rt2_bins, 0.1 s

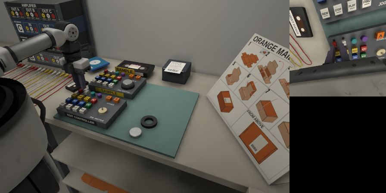R 659 383 63, -1 0 -100, 12 -99 0, 18. Base. Camera 227 -218 470, 69 45 -57, 52 -85 -4

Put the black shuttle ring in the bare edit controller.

0 129 109 130 128 128 128 122 128 128 128
